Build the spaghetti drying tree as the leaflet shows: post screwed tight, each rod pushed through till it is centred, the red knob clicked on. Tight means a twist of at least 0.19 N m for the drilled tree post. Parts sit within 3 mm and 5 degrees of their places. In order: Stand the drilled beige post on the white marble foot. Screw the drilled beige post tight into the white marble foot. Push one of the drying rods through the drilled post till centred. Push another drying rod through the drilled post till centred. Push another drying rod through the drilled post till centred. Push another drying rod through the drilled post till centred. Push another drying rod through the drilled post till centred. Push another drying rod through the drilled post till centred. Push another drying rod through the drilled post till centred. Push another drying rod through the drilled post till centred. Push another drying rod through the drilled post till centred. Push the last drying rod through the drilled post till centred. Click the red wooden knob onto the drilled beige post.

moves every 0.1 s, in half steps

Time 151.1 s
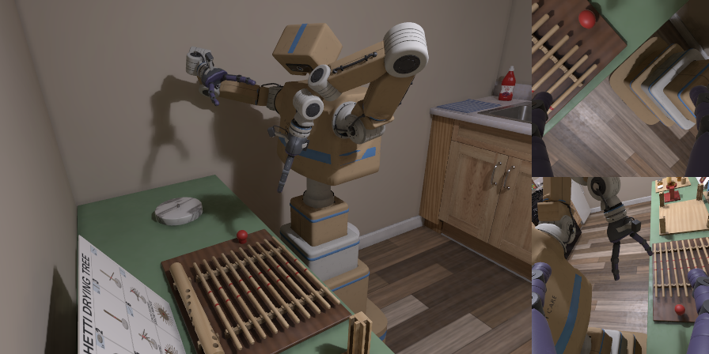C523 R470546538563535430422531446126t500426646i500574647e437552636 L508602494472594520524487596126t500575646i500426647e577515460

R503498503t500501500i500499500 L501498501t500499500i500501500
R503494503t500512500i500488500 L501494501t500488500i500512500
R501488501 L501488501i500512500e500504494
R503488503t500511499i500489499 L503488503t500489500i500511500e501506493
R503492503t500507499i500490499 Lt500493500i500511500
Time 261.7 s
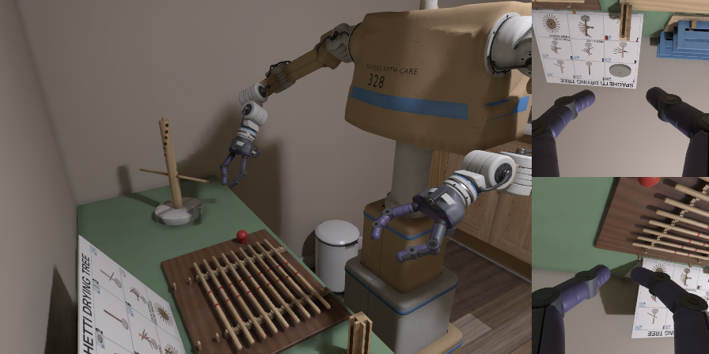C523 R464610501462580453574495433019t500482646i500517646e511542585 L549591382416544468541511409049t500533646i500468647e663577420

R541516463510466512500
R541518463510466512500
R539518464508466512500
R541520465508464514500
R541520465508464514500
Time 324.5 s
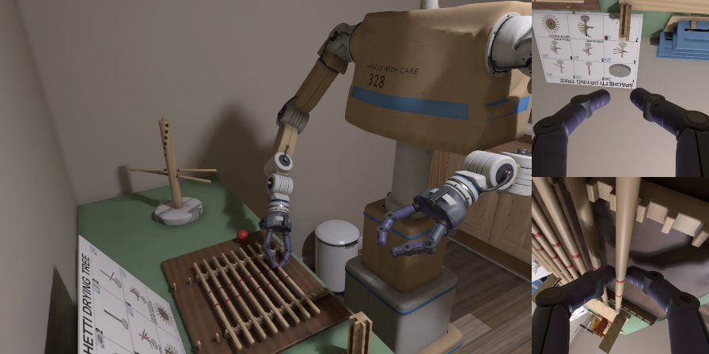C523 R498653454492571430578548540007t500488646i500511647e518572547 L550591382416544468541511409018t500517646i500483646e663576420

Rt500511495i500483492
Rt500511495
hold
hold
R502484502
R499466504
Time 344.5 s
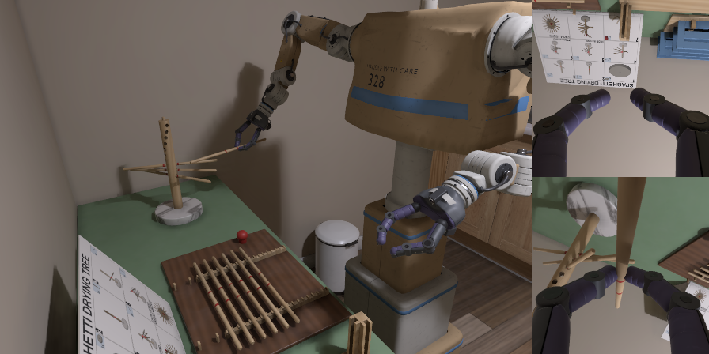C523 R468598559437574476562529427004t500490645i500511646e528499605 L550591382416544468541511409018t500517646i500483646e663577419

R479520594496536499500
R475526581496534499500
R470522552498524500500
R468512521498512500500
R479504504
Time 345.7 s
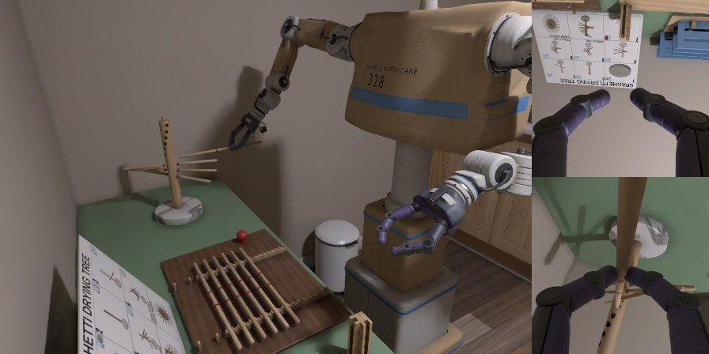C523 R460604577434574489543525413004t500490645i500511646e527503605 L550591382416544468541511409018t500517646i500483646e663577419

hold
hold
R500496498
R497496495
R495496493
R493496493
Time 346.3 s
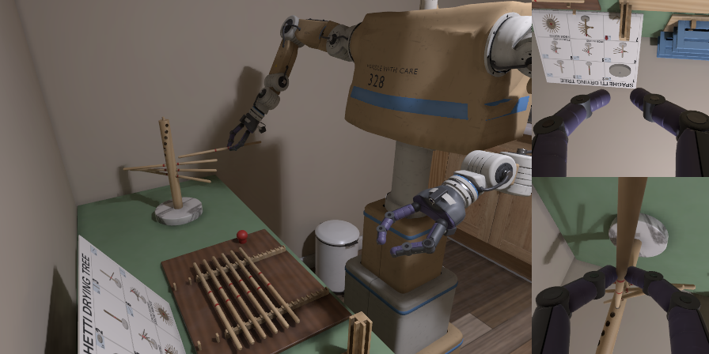C523 R459604576433574489543525413004t500490645i500511646e527504605 L550591382416544468541511409018t500517646i500483646e663577419

R493496493
R493496495
R493498495
R493498495
R493496495
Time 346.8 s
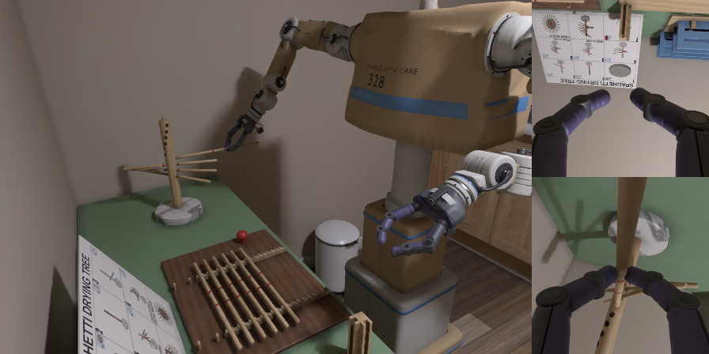C523 R456604574433574489543525413004t500490645i500511646e526505604 L550591382416544468541511409018t500517646i500483646e663577419

R493496495
R493496493
R493496493
hold
R498496498
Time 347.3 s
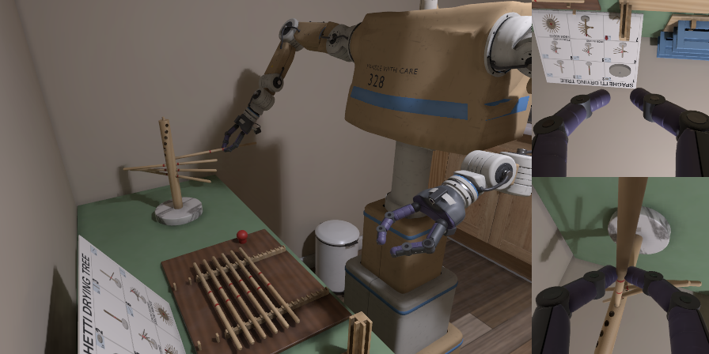C523 R454604573433574489543525413004t500490645i500511646e526506604 L550591382416544468541511409018t500517646i500483646e663577419

hold
hold
hold
R493496495
R481494491502500500500
R466494484502500498500
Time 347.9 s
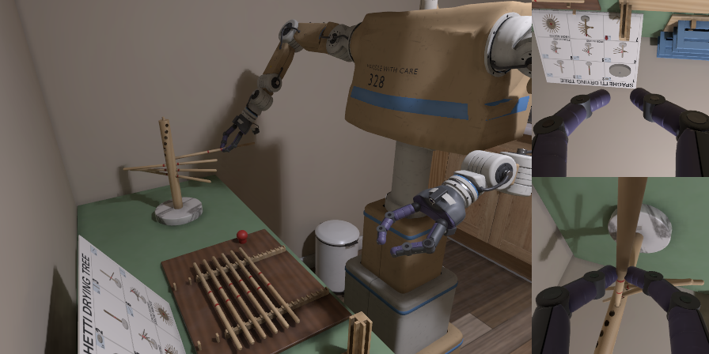C523 R452604572433574489543526413004t500490645i500511646e525508604 L550591382416544468541511409018t500517646i500483646e663577419

R457494478
R448494474
R444494472
R439496469
R439496467
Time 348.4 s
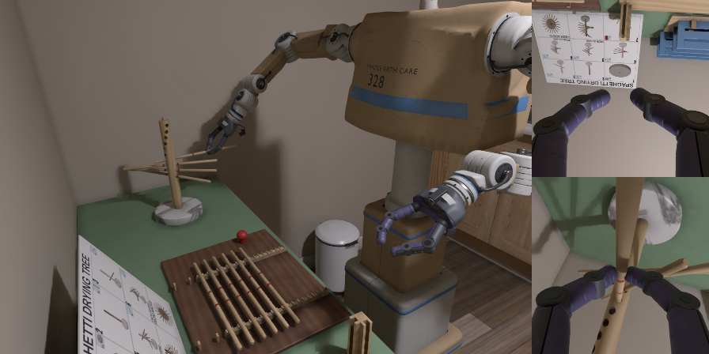C523 R437604566434575489543526414004t500490645i500511646e520518601 L550591382416544468541511409018t500517646i500483646e663577419

R439496467
R441496467
R441496469500500500500
R444494472
R454494475
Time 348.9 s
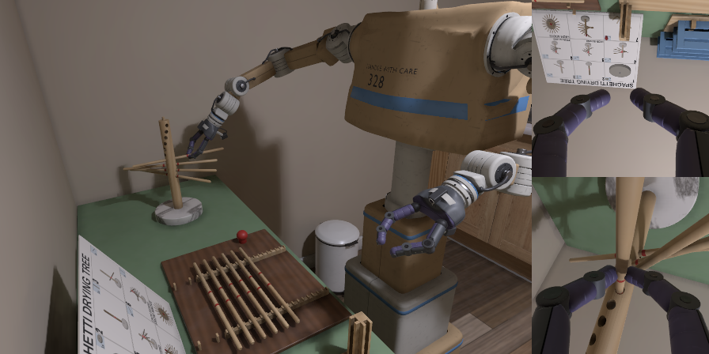C523 R421604558435575489544525414004t500490645i500511646e512530592 L549591382416544468541511409018t500517646i500483646e663577419

R463496479
R476496486
R485496491
hold
hold
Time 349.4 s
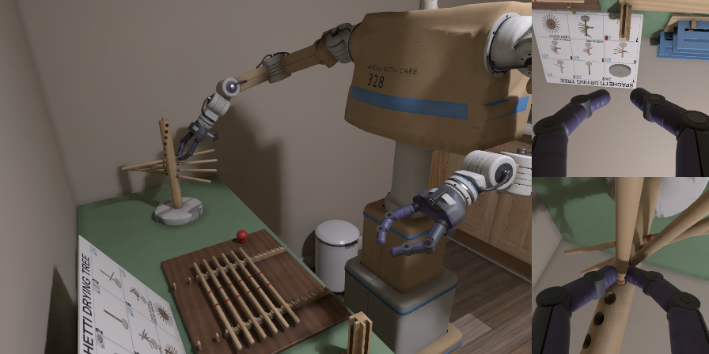C523 R414604554435575489544525414004t500490645i500511646e508534586 L550591382416544468541511409018t500517646i500483646e663577420

hold
R502496498
Rt500508497i500488495
Rt500503499i500496499
Rt500499500i500501500
Rt500497500i500503500
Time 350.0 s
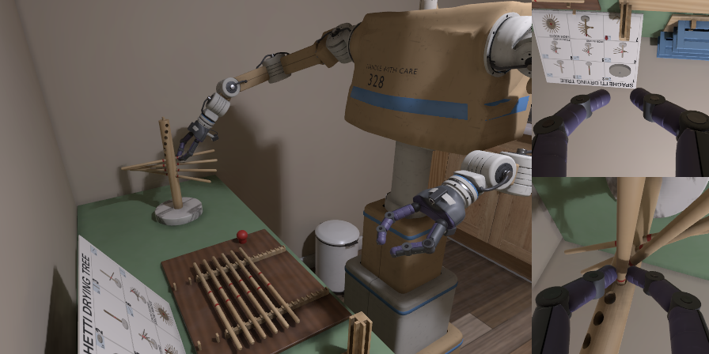C523 R414604554434575489543526414007t500489646i500512646e508534586 L550591382416544468541511409018t500517646i500483646e663577420

Rt500495500i500504500
hold
Ri500502500
Rt500498500i500502500
R504492499t500498500
R507480497
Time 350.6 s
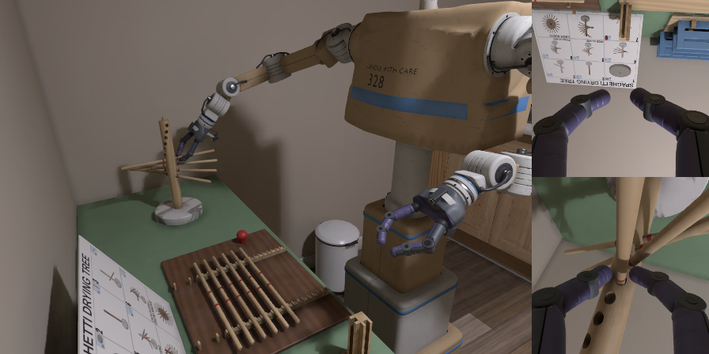C523 R414603554434575489543526414016t500483646i500516646e508534587 L550591382416544468541511409018t500517646i500483646e663577420

R511462496i500501500
R519444493
R526436492
R519454495
hold
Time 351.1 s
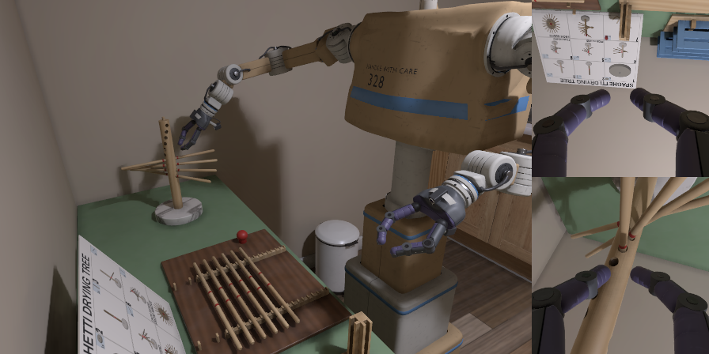C523 R418592553434574489543526414018t500483646i500517646e510528591 L550591382416544468541511409018t500517646i500483646e663576420

hold
hold
R536480472502484500500
R567466443506470501500
R578470427506464503500
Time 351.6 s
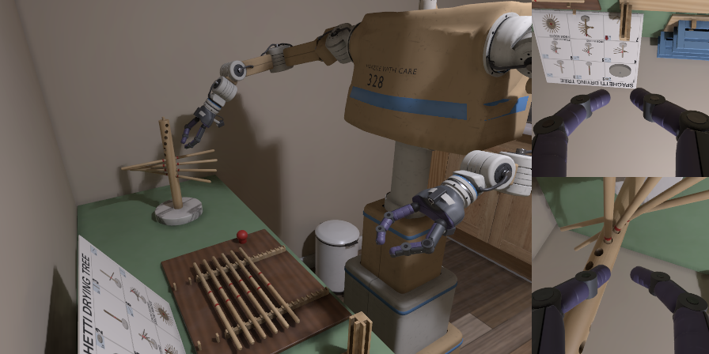C523 R424589547435575484552528419018t500482646i500517646e512525593 L549591382416544468541511409018t500517646i500483646e663576420

R574484418506462503500
R570498417506460501500
R568504415506458501500
R568510415504458503500
R568516415503460505500
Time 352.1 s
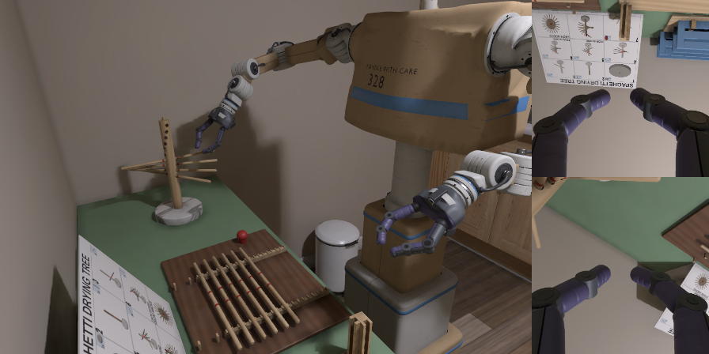C523 R442589526442574466575533443018t500482646i500517646e513525595 L549591382416544468541511409018t500517646i500483646e663577420

R568522415503460505500
R564528416503460505500
R562534416501460504500e486530477
R562540414503462505500
R560544417503462505500
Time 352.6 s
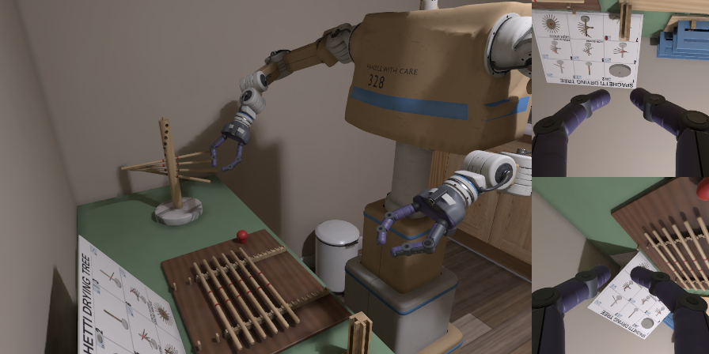C523 R459597503454573450589538474018t500482646i500517646e510533589 L550591382416544468541511409018t500517646i500483646e663577420

R559548421501462504500
R555552421501464506500
R555556423501464506500
R550560426501466506500
R548566427501466504500
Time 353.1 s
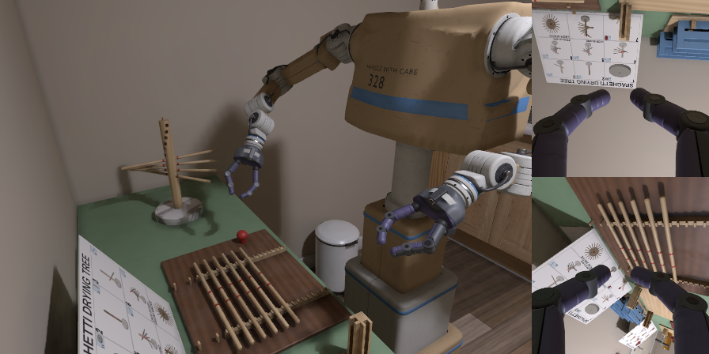C523 R472611484468573439591542502018t500482646i500517646e508547578 L550591382416544468541511409018t500517646i500483646e663577420

R548572427501466506500
R543570431499468506500
R538576434499468506500
R536580435499470504500
R530582438499472504500
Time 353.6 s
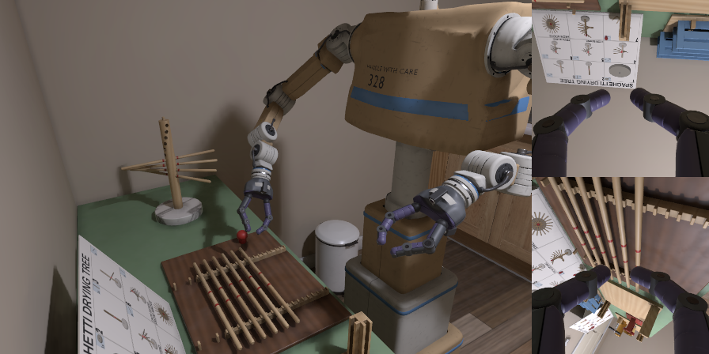C523 R484633464486571431583546531018t500482646i500517646e508560561 L550591382416544468541511409018t500517646i500483646e663577420

R523580443499476504500
R512550466499486504500
hold
hold
R502498502
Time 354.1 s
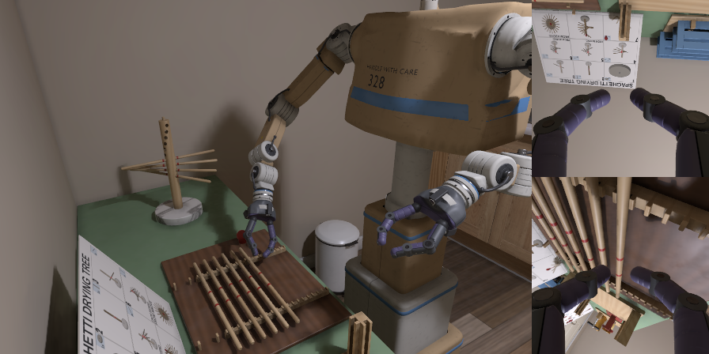C523 R487644456492571430578548540018t500482646i500517646e510565550 L550591382416544468541511409018t500517646i500483646e663577420

hold
R500500498
R497516483
R496532469
R496532467
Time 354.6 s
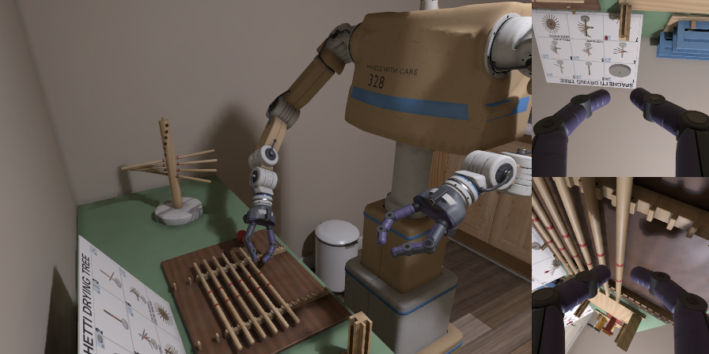C523 R486648452492571430578548540018t500482646i500517646e511567544 L550591382416544468541511409018t500517646i500483646e663577420

R497524473
R499516482
R501514486
R499508492
hold
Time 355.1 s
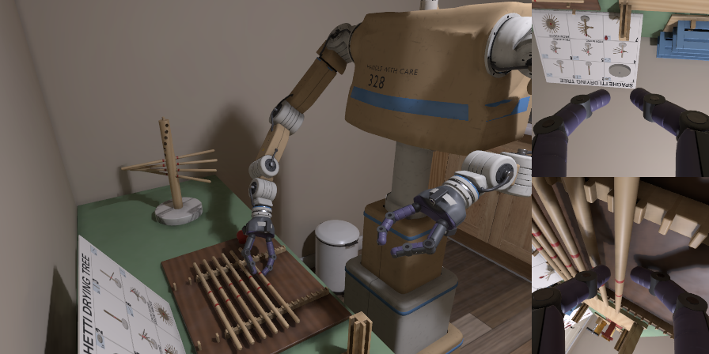C523 R485654447492571430578548540018t500482646i500517646e512568535 L550591382416544468541511409018t500517646i500483646e663577420

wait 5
R502498502
hold
hold
R502496502
hold
hold
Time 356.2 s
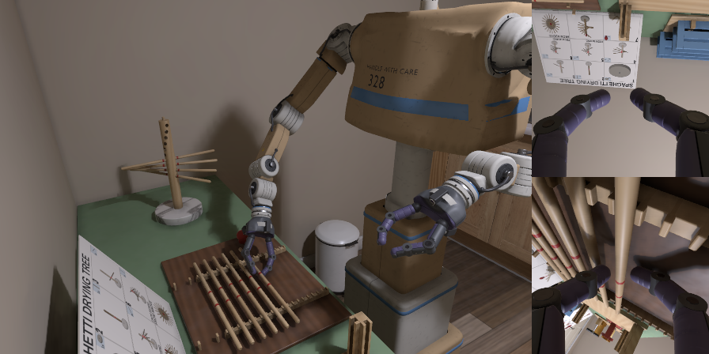C523 R485654447492571430578548540018t500482646i500517646e512568535 L550591382416544468541511409018t500517646i500483646e663577420

R502496500
hold
hold
R502496502
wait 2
Rt500504500i500496500
hold
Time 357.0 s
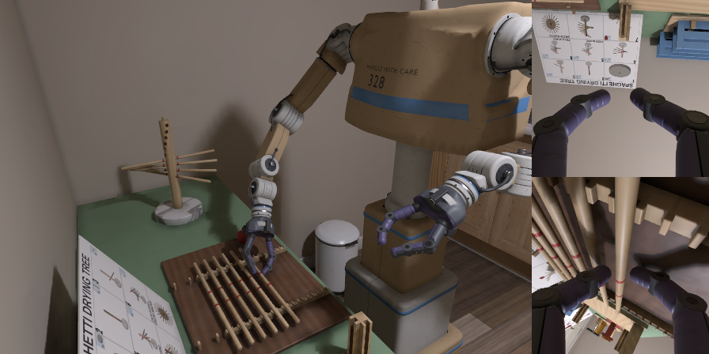C523 R485653447492571430578548540015t500484646i500516646e512568535 L550591382416544468541511409018t500517646i500483646e663577420

Ri500496500
Rt500504500i500495500
Rt500504500
Ri500495500
Rt500501500i500497499
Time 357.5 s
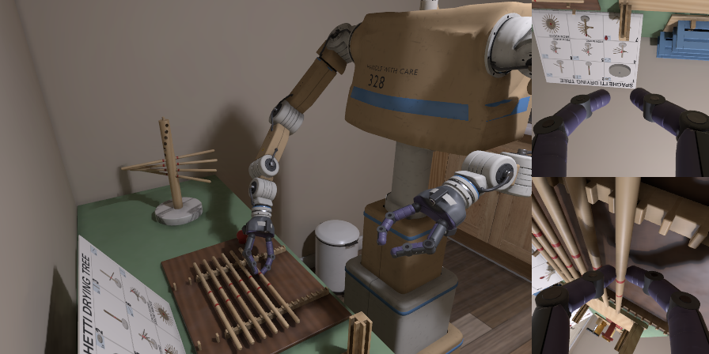C523 R485653447492571430578548540007t500488646i500512647e512568535 L550591382416544468541511409018t500517646i500483646e663577420

Rt500505498i500490496
Rt500510495i500484492
Rt500511495i500483492
Rt500512495i500483492
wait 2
R502482500
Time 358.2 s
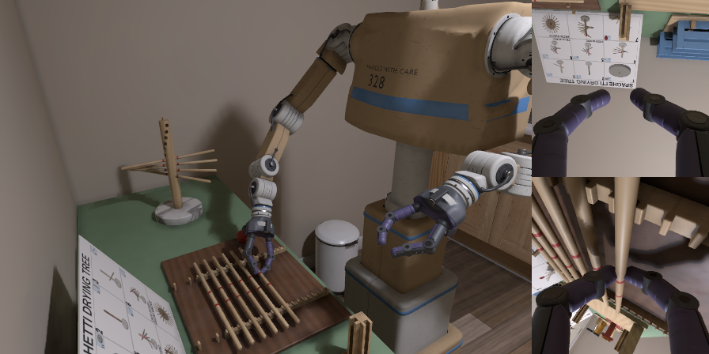C523 R485653447492571430578548540004t500489645i500510646e512568535 L550591382416544468541511409018t500517646i500483646e663577420

R502466502
R499444516500502500500
R498426532500506500500
R495414550500510498500
R493414560499514496500
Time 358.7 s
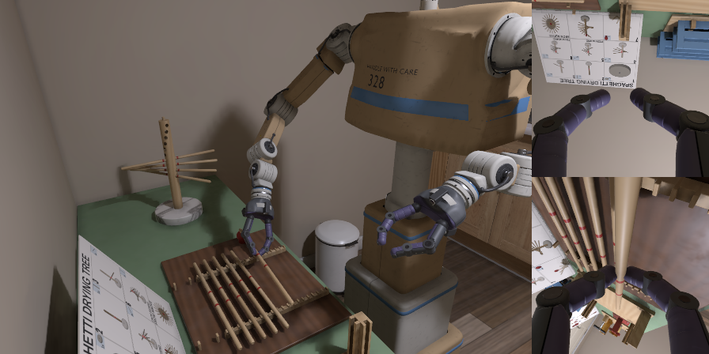C523 R485639453489571431580548537004t500489646i500510646e508564550 L550591382416544468541511409018t500517646i500483646e663577420

R487416569499516496500
R484416576499518496500
R481420582499518496500
R481426584499518496500
R478428587501520494500
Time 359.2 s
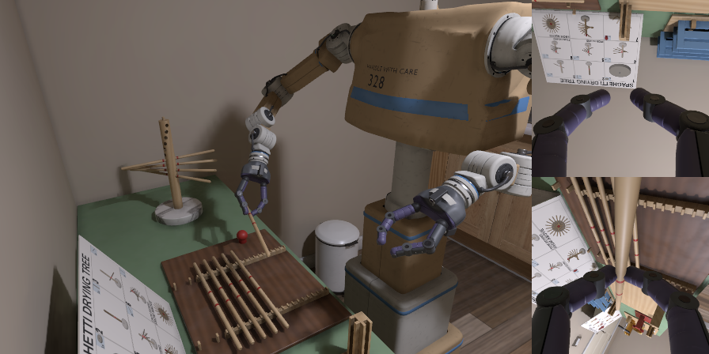C523 R480618474480571433586546523004t500489645i500510646e507552573 L550591382416544468541511409018t500517646i500483646e663577420

R478432587499520494500
R478434589499522496500
R477436591499522496500
R479440596499522494500
R478444598499522494500
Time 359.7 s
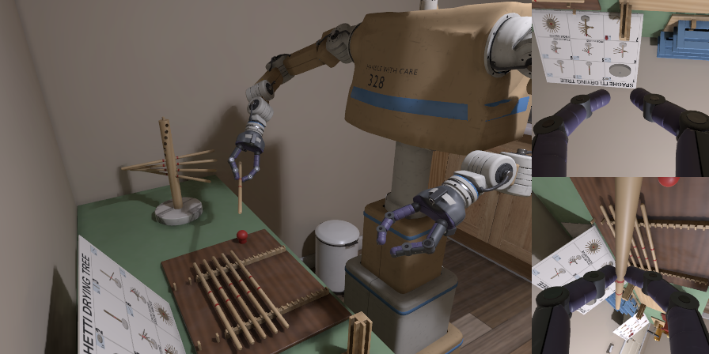C523 R473601498470572438591541505004t500489645i500510646e512533592 L550591382416544468541511409018t500517646i500483646e663577420

R478448598499522496500
R477450602499524496500
R479456602499524496500
R479462602499524496500
R479466606497524495500
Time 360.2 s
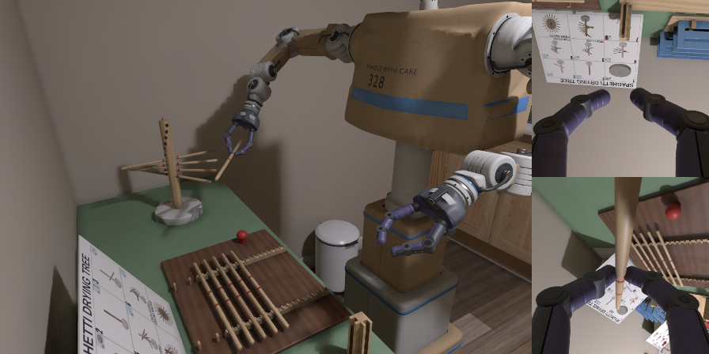C523 R467590525460573445591538484004t500489645i500510646e523511603 L550591382416544468541511409018t500517646i500483646e663577419

R481470606497524495500e544432516
R481476606497526495500e541446511
R480482610496528497500e537454509
R482490611498526498500e531466506
R484496613499526496500
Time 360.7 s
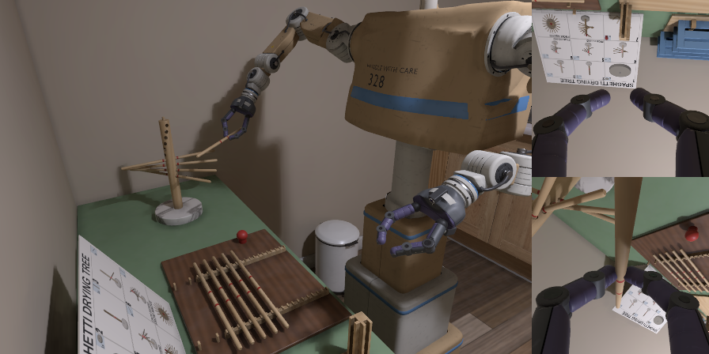C523 R461585553451574453587533463004t500489645i500510646e533496606 L550591382416544468541511409018t500517646i500483646e663576419

R484504611497528495500
R484510609496530497500
R485518605496528497500
R483528603496528497500
R482540588496528497500
